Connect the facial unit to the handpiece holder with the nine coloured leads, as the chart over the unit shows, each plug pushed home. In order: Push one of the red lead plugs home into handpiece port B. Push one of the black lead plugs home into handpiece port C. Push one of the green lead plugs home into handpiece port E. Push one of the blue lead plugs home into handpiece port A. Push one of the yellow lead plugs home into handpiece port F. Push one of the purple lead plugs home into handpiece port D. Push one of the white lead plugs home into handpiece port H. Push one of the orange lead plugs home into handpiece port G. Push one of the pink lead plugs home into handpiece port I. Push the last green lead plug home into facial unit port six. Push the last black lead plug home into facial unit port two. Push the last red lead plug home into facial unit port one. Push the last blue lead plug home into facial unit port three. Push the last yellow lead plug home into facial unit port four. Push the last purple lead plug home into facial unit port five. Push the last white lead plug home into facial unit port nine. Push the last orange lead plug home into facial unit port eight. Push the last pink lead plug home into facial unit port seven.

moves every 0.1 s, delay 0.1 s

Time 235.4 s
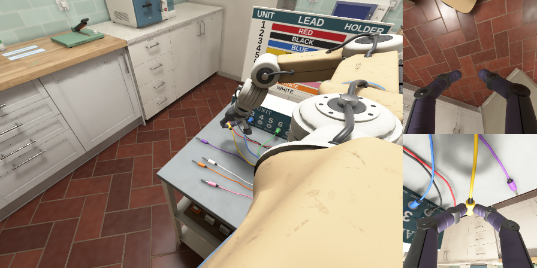C544 R532622395491589544402500480006t500489645i500511646e586538348 L395599218491600500492500400025t500521646i500480647e393508169 E445544

R522497501500519500500t500517492i500474486
R523499502500519499500t500511495i500482492
R522501502500518499500t500508496i500486494
R522502503500518500500
R522505504500519500500
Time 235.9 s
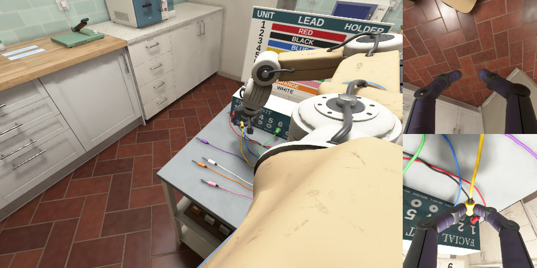C544 R544622396506589545401500515007t500488646i500511646e586538348 L395599218491600500492500400025t500521646i500480647e393508169 E445544

R521507505500519500500
R519508506500519499500
R517510507500519499500
R516512508500519500500
R515512510501517500500t500511496i500485493
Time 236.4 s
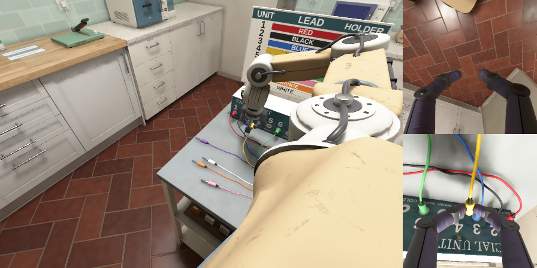C544 R555628400522589539413500550007t500488645i500511646e581540352 L395599218491600500492500400025t500521646i500480647e393508169 E445544

R513512512501510500500t500513495i500482492
R512512512500504500500t500515494i500479490
R508506507t500517492i500476487
R503500502t500518491i500473485
Rt500517492i500475487
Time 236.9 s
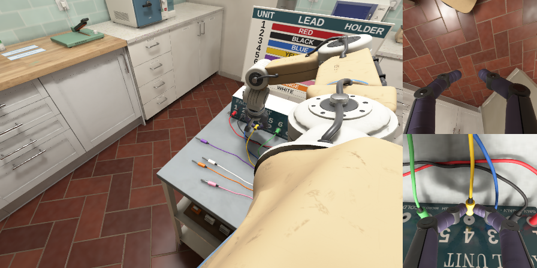C544 R560634406526589536419500558006t500489646i500511646e578541353 L395599217491600500492500400025t500521646i500480647e393508169 E445544

Rt500510496i500484493
hold
R502498501t500513494i500481491
R505498504i500480491
R505498504
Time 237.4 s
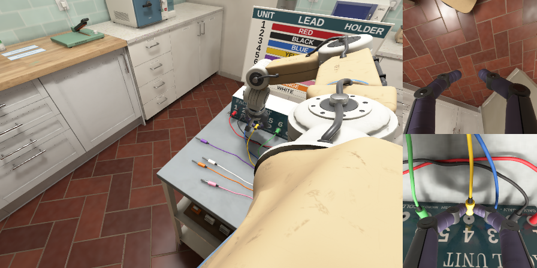C544 R561634407526589537419500558007t500488646i500511646e578541353 L395599218491600500492500400025t500521646i500480647e393508169 E445544

R503498503
R503498503
R503498503
R503498503
R503498503
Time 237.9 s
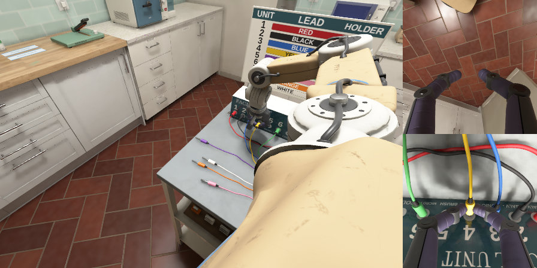C544 R563634409526589536419500558006t500488646i500511646e578541353 L395599218491600500492500400025t500521646i500480647e393508169 E445544

R504498503t500515493i500478489
R504499503t500518491i500474486
R503499502t500520489i500470482
Rt500523487i500466479
Rt500525485i500463476
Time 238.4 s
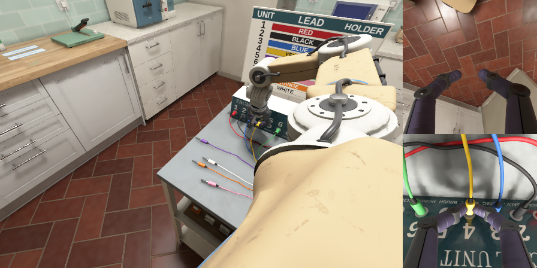C544 R563634410526589536418500558005t500489645i500511646e578541354 L395599218491600500492500400025t500521646i500480647e393508169 E445544

Rt500527483i500460472
Rt500521489i500468481
Rt500507497i500488495
Rt500498500i500501500
R501499500t500497500i500503500
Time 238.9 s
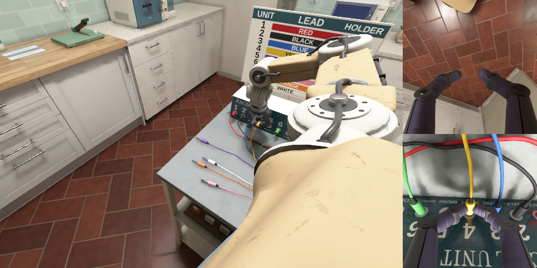C544 R563633410526589536418500558008t500488645i500512646e578541354 L395599218491600500492500400025t500521646i500480647e393508169 E445544

Rt500495500i500505500
Rt500494500i500506500
R500498498t500495501
hold
hold
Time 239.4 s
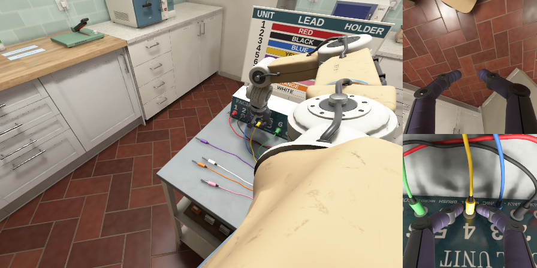C544 R563634410526589537419500558021t500481646i500519646e578541353 L395599218491600500492500400025t500521646i500480647e393508169 E445544

hold
R500498498
R499500498
R499502497
hold
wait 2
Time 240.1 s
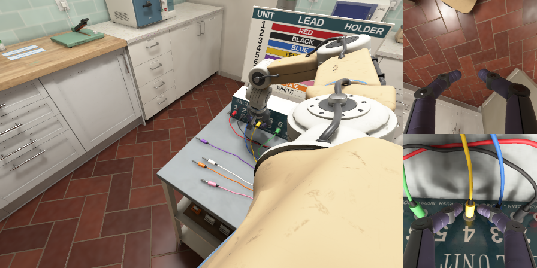C544 R563635410526589537419500558022t500481646i500519646e578541354 L395599218491600500492500400025t500521646i500480647e393508169 E445544

Rt500505500i500496500
hold
Rt500505500i500496500
Rt500505500i500496500
Ri500496500
Rt500501500i500499500
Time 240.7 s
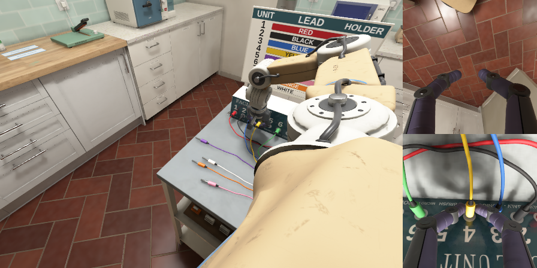C544 R563635410526589537419500558011t500487647i500515647e578541354 L395599218491600500492500400025t500521646i500480647e393508169 E445544

Rt500511495i500485493
Rt500520490i500472485
R501499501t500522488i500469482
R503499503i500470484
R505498505501499500500
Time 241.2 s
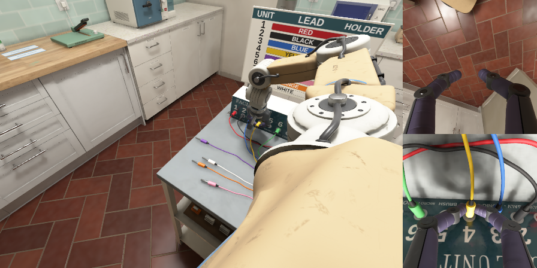C544 R563635410526590536418500558007t500489645i500513645e578541354 L395599218491600500492500400025t500521646i500480647e393508169 E445544

R507498508i500470483
R507499508t500521489i500469483
R506499507
R503499503
R501498501
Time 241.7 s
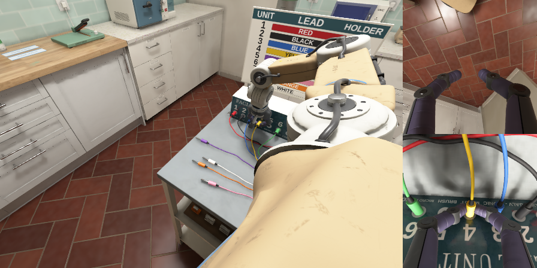C544 R565635412525589537418500557007t500489645i500513645e578541354 L395599218491600500492500400025t500521646i500480647e393508170 E445544

R500498499
R499498498
R499498498
hold
hold
Rt500511495i500483493
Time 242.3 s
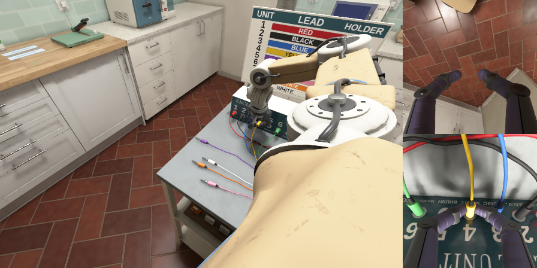C544 R564635411526589537418500557007t500489645i500513646e578541353 L395599218491600500492500400025t500521646i500480647e393508169 E445544

Rt500501500i500499500
R500498499t500498500i500502500
Rt500497500i500504500
Rt500498499
hold
R500496498t500496500i500502500
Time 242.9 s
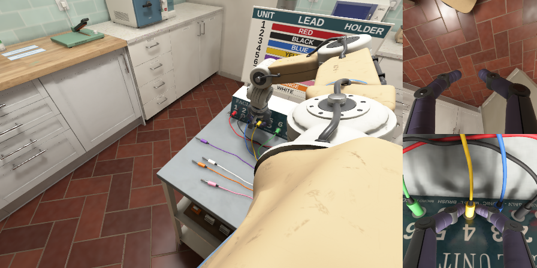C544 R564635411526589537418500557015t500485646i500517646e578541353 L395599218491600500492500400025t500521646i500480647e393508169 E445544

R499486497t500495500i500503500
R497476496500498500500
R492476492500492500500
R487481490500485500500t500499501i500501501
R483486489500483499500
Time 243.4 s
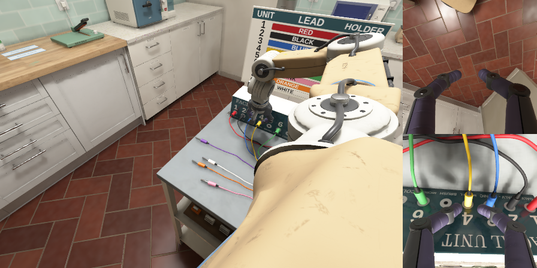C544 R561626409522589540413499550023t500480645i500519646e583538350 L395599217491600500492500400025t500521646i500480647e393508169 E445544

R480490489500482500500e508500494
R478493489500482500500e507502495
R478495489500482500500
R478496490500482500500
R478498490499482500500
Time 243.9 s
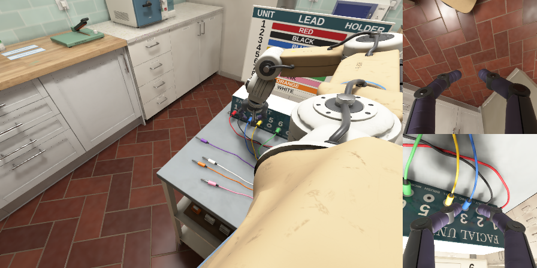C544 R549622404508589545402500517024t500479646i500520647e586538348 L395598218491600500492500400025t500521646i500480647e393508169 E445544

R478498490499483500500
R478498490500483501500
R477499490500482501500
R478500491500482500500
R477500491500482500500
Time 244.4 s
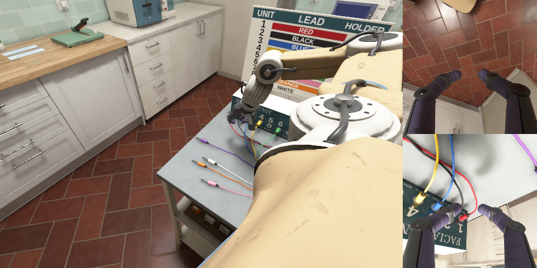C544 R536622399493589545401500483024t500479646i500520647e586537347 L395599218491600500492500400025t500521646i500480647e393508169 E445544

R477500491500482501500
R477501492500482501500
R478501492500482500500
R478502492500482500500
R477503492500482501500
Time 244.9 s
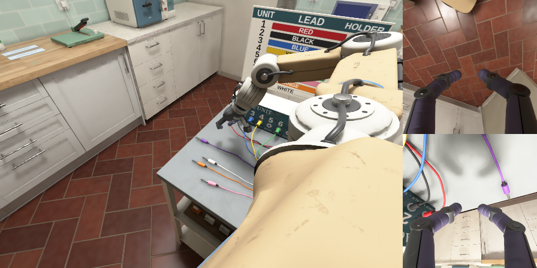C544 R523623395478589539413500451024t500479646i500520647e584538349 L395599218491600500492500400025t500521646i500480647e393508169 E445544

R477504492500482501500
R478504492500482500500
R479506493500482500500
R480509494500483501500
R485511495500487501500
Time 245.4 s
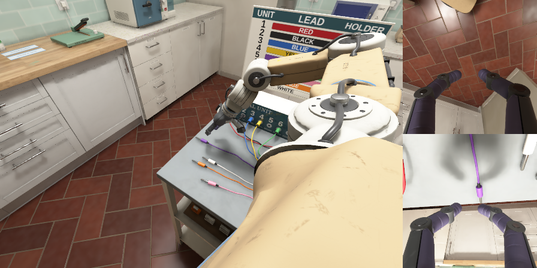C544 R510627392466589529434500424024t500479646i500520647e579540353 L395599218491600500492500400025t500521646i500480647e393508169 E445544

R490511496501492500500
R496506497
hold
hold
hold
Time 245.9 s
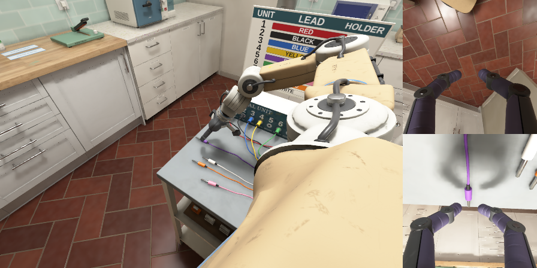C544 R506632390463589526442500418024t500479646i500520647e577541354 L395599218491600500492500400025t500521646i500480647e393508169 E445544

R498508503500497500500t500502499i500498499
R496518506499495500500t500502500i500499500
R497519504t500501500i500499500
R500515500
R501510498
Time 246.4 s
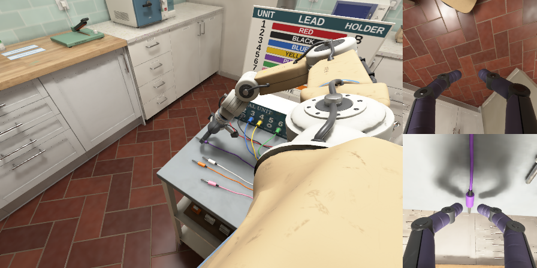C544 R505639392462589524446499416021t500481646i500519647e573544356 L395599218491600500492500400025t500521646i500480647e393508169 E445544

R501507498
R500503499e495500503
Re496498502
R500502499500500500500
hold
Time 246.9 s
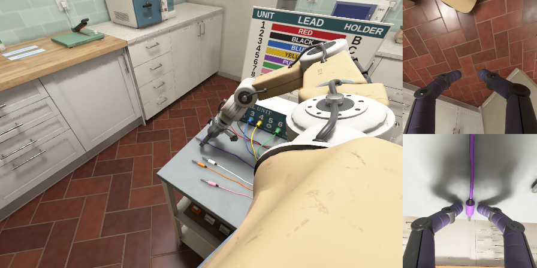C544 R505642393462589524446500416021t500481646i500519647e572545357 L395599218491600500492500400025t500521646i500480647e393508170 E445544

hold
Rt500504500i500495500
hold
Rt500505500
Rt500504500i500495500
Rt500504500
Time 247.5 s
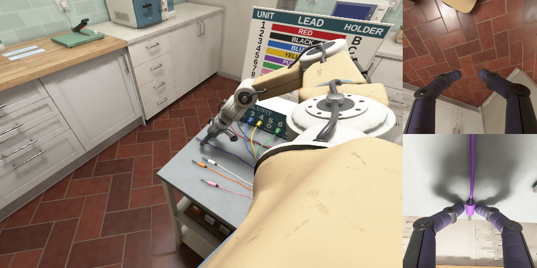C544 R505642393462589525446500416013t500484646i500514646e572545357 L395599218491600500492500400025t500521646i500480647e393508169 E445544

Rt500505500i500495500
Rt500503499i500495498
R501502497t500511495i500484492
Rt500518491i500474486
Rt500521490i500472484
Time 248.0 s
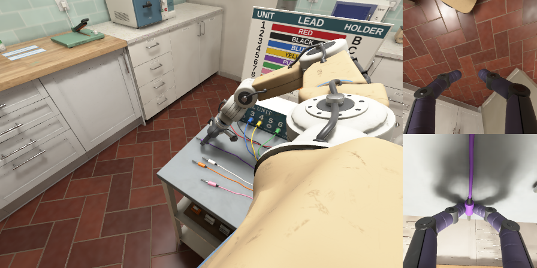C544 R505642393462589525446500416007t500487645i500511645e572545357 L395599218491600500492500400025t500521646i500480647e393508169 E445544

R501500497
R502493497499502500500
R503485496499505500500
R505478496500510500500t500517492i500476487
R509474495500516500500t500510495i500484493
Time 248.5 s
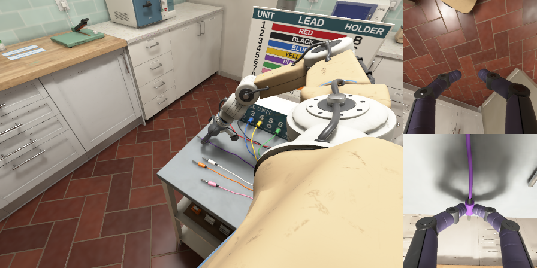C544 R506637392464589527439500421006t500488645i500511645e575543355 L395599218491600500492500400025t500521646i500480647e393508169 E445544

R513474494500519500500t500509496i500487494
R517477494500519500500t500511495i500483492
R520480494500519500500t500514494i500480491
R522483494500519500500t500516493i500478489
R523486495500518500500t500518491i500475486
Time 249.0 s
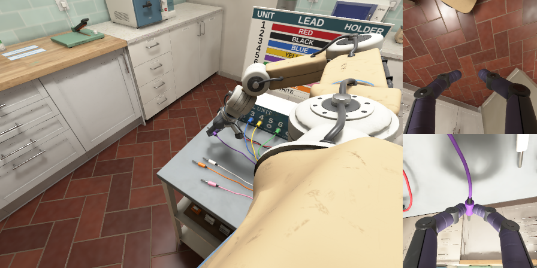C544 R516626390475589538415499448007t500488645i500511646e582539351 L395599218491600500492500400025t500521646i500480647e393508169 E445544

R524488496500518499500t500519490i500472484
R526491496500519499500
R526492496500519500500t500519490e507501495
R527494496500519500500t500517492i500475487e506501496
R527496497500519499500t500518491i500473485e502501498
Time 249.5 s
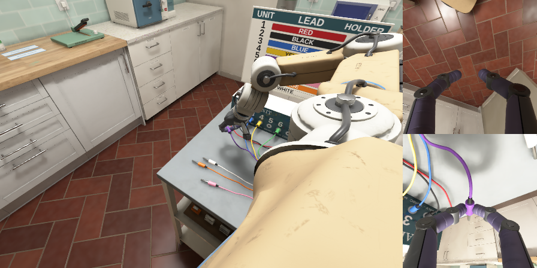C544 R531621388490589545402499481006t500488645i500511646e587538347 L395599218491600500492500400025t500521646i500480647e393508169 E445544

R527498498500519499500t500517492i500475487
R527499499500519500500t500514494i500479490
R528501499500519500500t500513495i500481491
R527502500500519499500t500508497i500488495
R527504501500519499500
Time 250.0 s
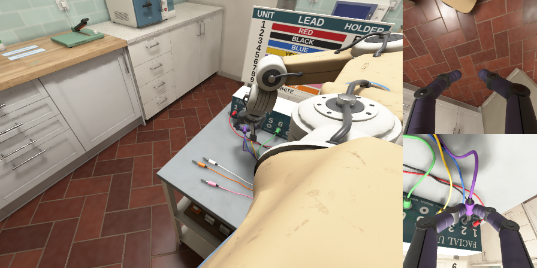C544 R546622388507589545401499517007t500487646i500511646e588537346 L395599218491600500492500400025t500521646i500480647e393508169 E445544

R525506502500519500500
R525508503500519500500
R524510505500518499500
R522512507500518500500
R520514509500517500500
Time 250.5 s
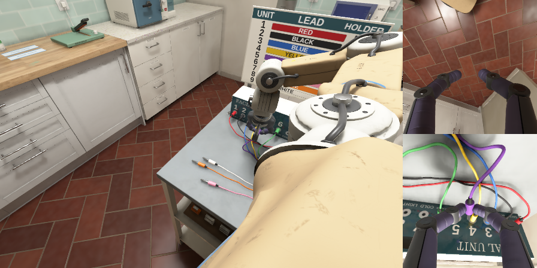C544 R560628391522589539414500550007t500487646i500511646e587538347 L395599218491600500492500400025t500521646i500480647e393508169 E445544

R518514512500510500500t500511495i500484493
R515512512t500513494i500481491
R509506507501500500500t500515493i500478489
Rt500517492i500475487
Rt500515493i500478489
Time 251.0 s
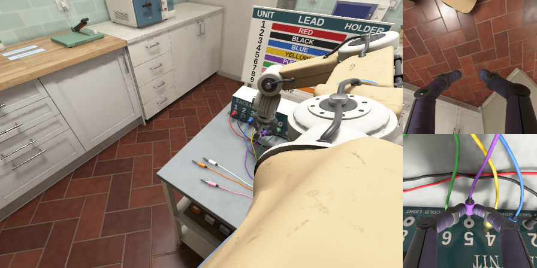C544 R566634396526589537419500558006t500488645i500511646e585538348 L395599218491600500492500400025t500521646i500480647e393508169 E445544

Rt500509496i500487494
R501498499t500510496i500485494
R503498503t500512495i500482492
R505498506500500499500t500513494i500481491
R505499505
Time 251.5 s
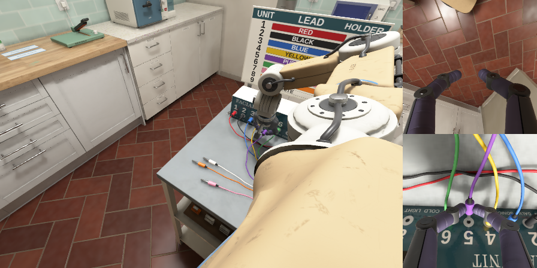C544 R567633398526589537419500558007t500488646i500511646e585538348 L395599218491600500492500400025t500521646i500480647e393508169 E445544

R504499504t500514494
R504498504
R504498505
R504498505
R504498503
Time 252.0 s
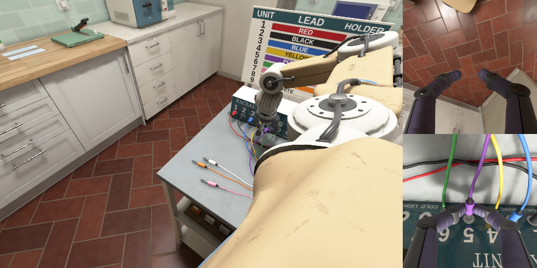C544 R569634401527589537419500558006t500488645i500511646e585538348 L395599218491600500492500400025t500521646i500480647e393508169 E445544

R502498501
hold
Rt500516492i500476488
Rt500519491i500472485
Rt500516492i500477488
Rt500505498i500492497
Rt500499500i500501500
Rt500497500i500503500
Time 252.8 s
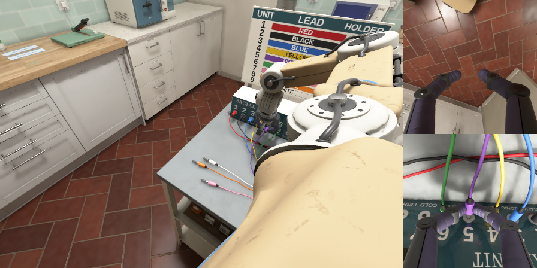C544 R570633401527589537419500558008t500487646i500512646e585538348 L395599218491600500492500400025t500521646i500480647e393508169 E445544

Rt500495500i500505500
Rt500494500i500507500
Rt500496500
Ri500503500
hold
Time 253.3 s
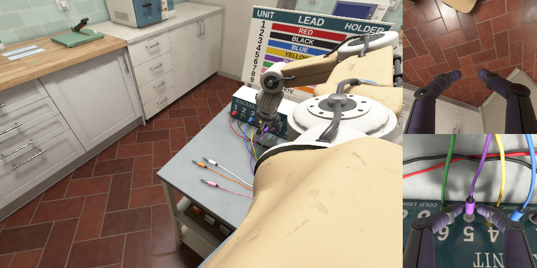C544 R570633402527589537419500558022t500481646i500519646e585538348 L395599218491600500492500400025t500521646i500480647e393508169 E445544

hold
R500499498
R500500498
R500502498
hold
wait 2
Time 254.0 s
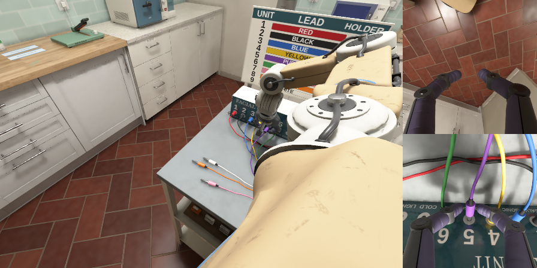C544 R570635401527589537419500558022t500481646i500519646e585538349 L395599218491600500492500400025t500521646i500480647e393508169 E445544

Rt500504500i500496500
hold
Rt500504500i500496500
Rt500504500i500496500
Rt500504500i500496500
Rt500504500i500496500
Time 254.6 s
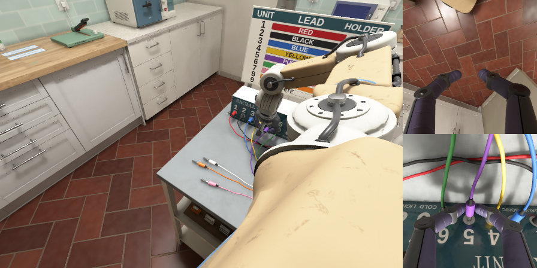C544 R570635401527589537419500558012t500486646i500514647e585538349 L395599218491600500492500400025t500521646i500480647e393508169 E445544

Rt500509496i500485493
Rt500519490i500471484
R503499502t500523487i500466479
R507499507t500521489i500469482
R510498511500499500500t500521489i500468481
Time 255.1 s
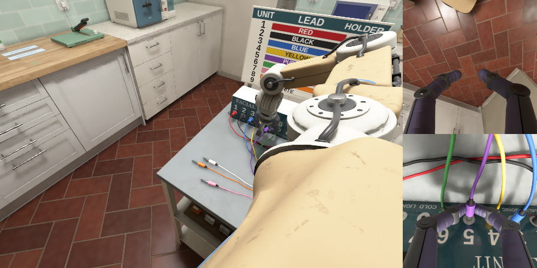C544 R570635402526589537418500558007t500488645i500512646e585538349 L395599218491600500492500400025t500521646i500480647e393508169 E445544

R511498514t500522488i500467480
R511498513
hold
R504499503
R501499500t500523488i500466480
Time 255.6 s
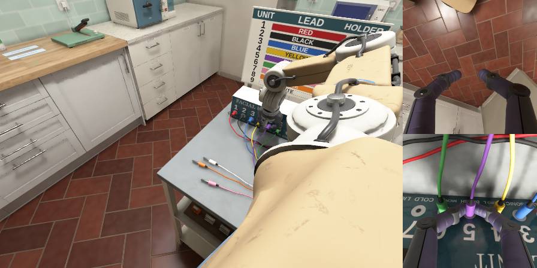C544 R573634406526589536418501557007t500488645i500512645e585538349 L395599218491600500492500400025t500521646i500480647e393508170 E445544

R500498498
R500498497
R499498497
hold
hold
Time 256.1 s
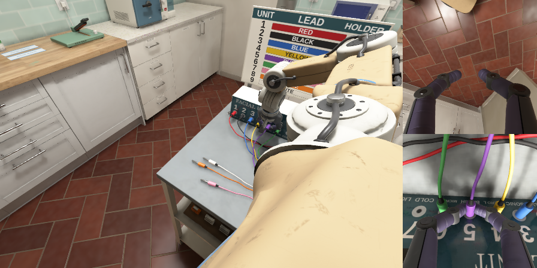C544 R573634405526589537418500557007t500489645i500512646e585538348 L395599218491600500492500400025t500521646i500480647e393508169 E445544

R500498498t500512495i500482492
Rt500500499i500499500
Rt500498500i500502500
Rt500497500i500503500
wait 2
R498486497t500496500i500503500
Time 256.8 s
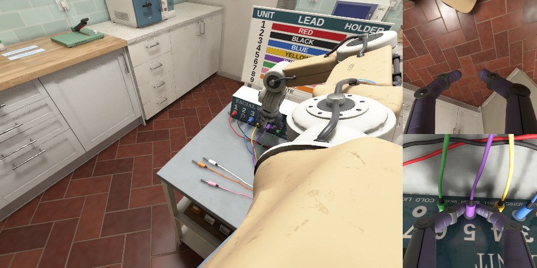C544 R573634405526589537418500557014t500485645i500516646e585538348 L395599218491600500492500400025t500521646i500480647e393508169 E445544

R495475495500499500500t500496500i500504500e509500493
R491475490500493500500t500496500e511499489
R487481486500486500500
R483487484500483500500
R480491484500482500500t500499500i500501500
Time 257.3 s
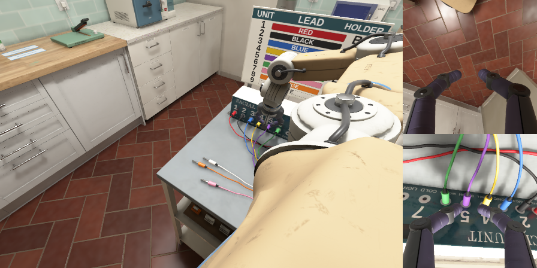C544 R566624400519589541409500542023t500480645i500520646e591536343 L395599218491600500492500400025t500521646i500480647e393508169 E445544

R480493484500482500500
R481495484500483500500t500499501
R479496483500482501500
R479497483500482501500
R479498484500482500500
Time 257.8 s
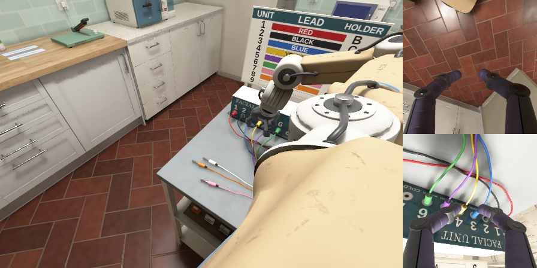C544 R555622392504589545400500509025t500479646i500520646e595535338 L395599218491600500492500400025t500521646i500480647e393508169 E445544

R479498484500482500500
R479499484500482501500
R479499484499483501500e503504497
R479499484499483500500
R479500484500482500500
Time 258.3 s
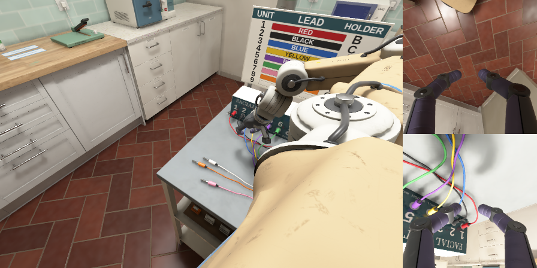C544 R542622384489589544403500476025t500479646i500520646e597535337 L395599218491600500492500400025t500521646i500480647e393508169 E445544

R479501485500482501500
R480500485500482501500
R479501485500482500500
R479502485500482500500
R478502485500482501500
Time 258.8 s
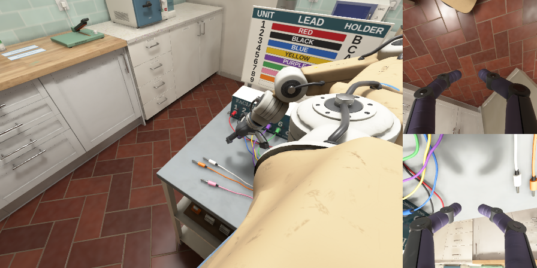C544 R530624376475589538417500444025t500479646i500520646e596536338 L395599218491600500492500400025t500521646i500480647e393508169 E445544

R479502485500482501500
R479503485500482500500
R479505486500482500500
R480507487500483500500
R480508487500484501500
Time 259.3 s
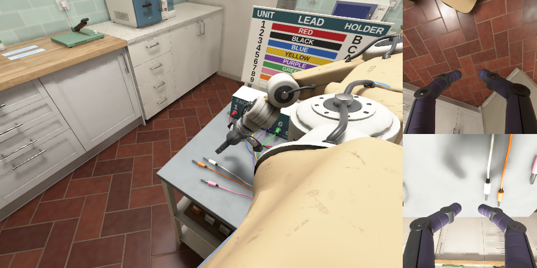C544 R518627368464589527441500420025t500479646i500520646e592537343 L395599218491600500492500400025t500521646i500480647e393508169 E445544

R485510490500488501500
R491511492500492500500
R496506495
hold
R500498499
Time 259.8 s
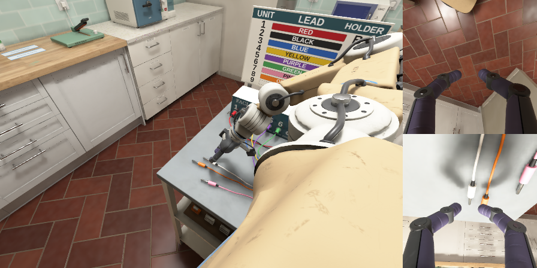C544 R513632365461589522451500413025t500479646i500520646e588538346 L395599218491600500492500400025t500521646i500480647e393508169 E445544

hold
R500500499t500501499
R499509498500504500500t500505499i500495499
R499517497500507500500t500502500i500498500
R500519497500505500500t500504499i500494498
R501515498500502501500t500499501i500501501
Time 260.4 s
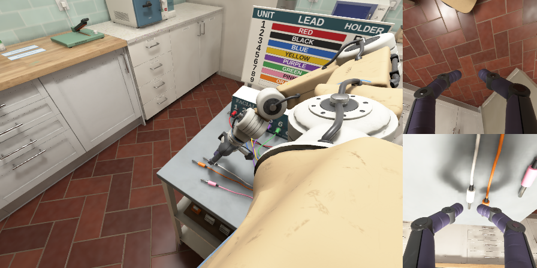C544 R513637365462589524446500416019t500482646i500518646e584540349 L395599218491600500492500400025t500521646i500480647e393508169 E445544

R501511498t500499500
R501508498
Rt500499500
hold
hold
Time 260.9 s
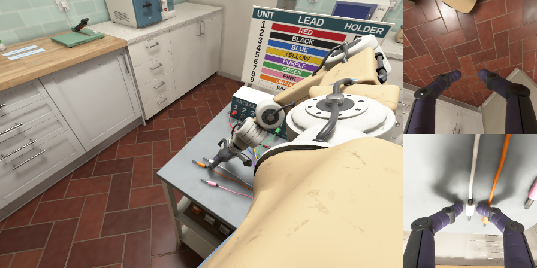C544 R513642365461589525445500416020t500482645i500518646e583541351 L395599218491600500492500400025t500521646i500480647e393508169 E445544

R501501499t500504500i500496500
hold
Ri500495500
Rt500504500i500495500
hold
Rt500504500i500495500
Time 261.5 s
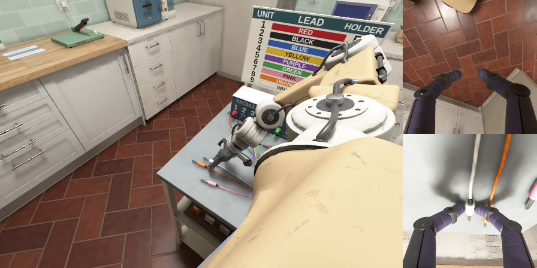C544 R513642365461589525445500416012t500485646i500513646e583541351 L395599218491600500492500400025t500521646i500480647e393508169 E445544

Rt500503499i500495498
Rt500511495i500484492
Rt500518491i500473485
R500501498t500520490i500472484
R501499498
R503493500500501500500
